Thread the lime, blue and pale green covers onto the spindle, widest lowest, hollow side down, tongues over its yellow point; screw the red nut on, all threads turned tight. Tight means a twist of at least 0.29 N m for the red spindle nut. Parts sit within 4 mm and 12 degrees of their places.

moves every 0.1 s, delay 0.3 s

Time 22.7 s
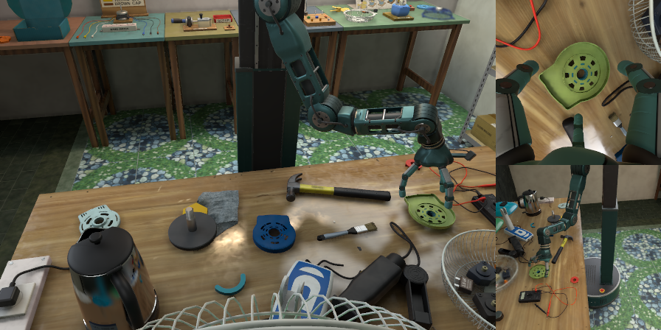C536 R631676455506593464422482440134t500424653i565537653m435538653e555630494

R499517501m504498500
R499516500500501500500i497498500m503498500
R499511500t500498500
Rt500502500i493496501m507496501
Rt500501500i499500500m501499500
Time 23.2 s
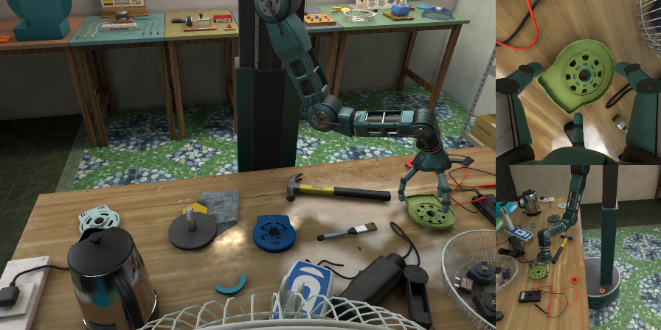C536 R631682455504593464421481442124t500430653i561535653m439535652e555630494

Rt500504501i495497501m505497501
Rt500500499i502501500m498501500
Rt500500499i502501499
Rt500503499i498499499m502499499
R501500500501499500500t500506500i493496499m506497499
R501500500502499500500i496498500m503498500
R500500500502499500500t500499500i496497500m499501500
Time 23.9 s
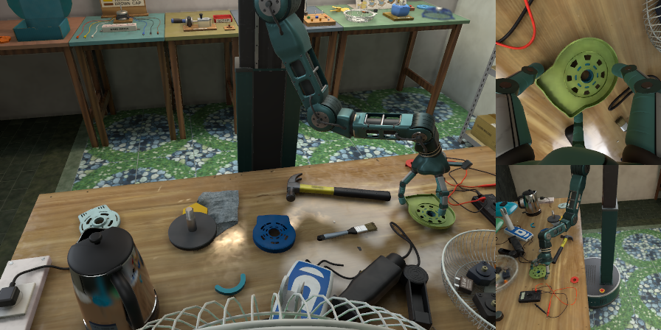C536 R631683455504593464421481442119t500432652i558534653m442534653e555630494

R500500500502499500500t500501500i499500500m502499500
R500500500502499500500m504498500
R500500500502500500500t500503500i499500500m504498500
R500500500502500500500
R500498499502500500500
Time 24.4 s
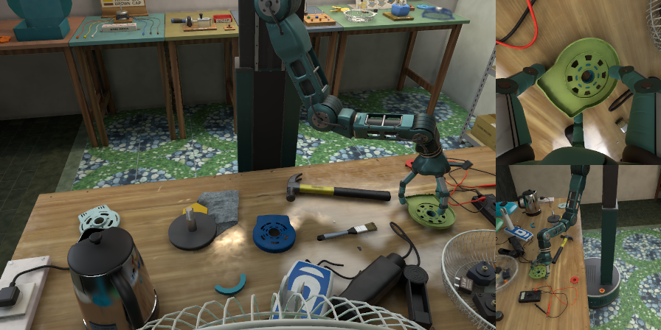C536 R631683455505594467422483440111t500434652i552530652m444532652e556630493

R500493499
R500485498
R501476496
R502468489
R503461481
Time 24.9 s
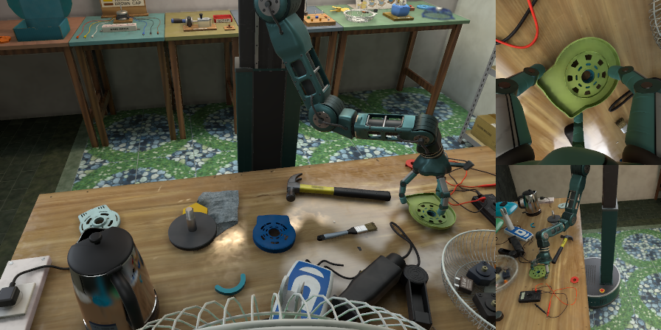C536 R631682455505595470422485440110t500435652i552530652m444532652e556629492

R504459473
R505462467
R504469471503502501500
R501476484508505501500
R499483496512508501500
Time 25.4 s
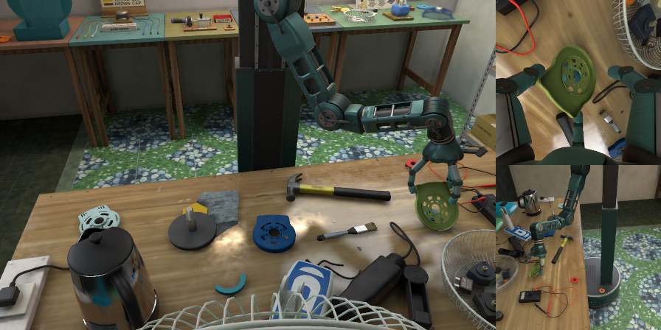C536 R632664446505595470422485440109t500435652i552530652m444532652e562623484

R498491503515510501500
R497498507517511501500
R498503510517511500500
R499504512517511499500
R500505514517511499500
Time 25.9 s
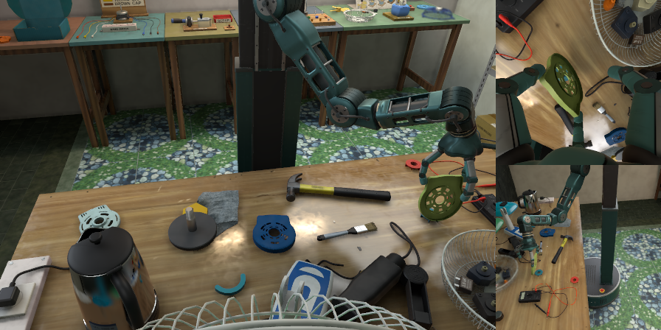C536 R632655441501599487415494448109t500435652i552530652m444532652e566616476

R501505514517511498500
R502505513517511497500
R502505511517511496500
R502506509517511496500
R502505506515511496500
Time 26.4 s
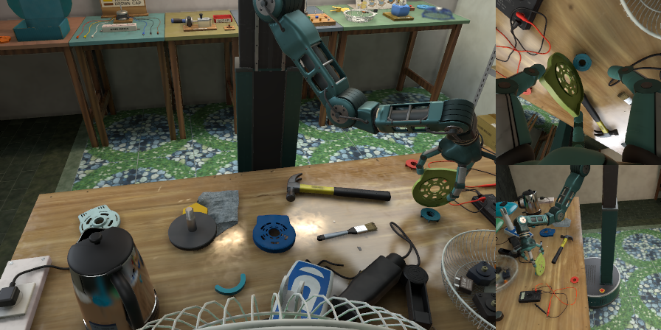C536 R632657449503598517406509466109t500435652i552530652m444532652e564616473

R502504504513509496500
R502503502509506497500
R501501501
hold
hold
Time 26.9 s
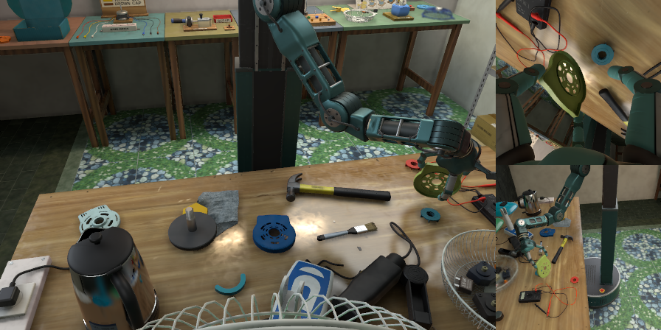C536 R634659453515590541403522487109t500435652i552530652m444532652e560618472

hold
hold
R498503497
R497507493
R495510488498500500500
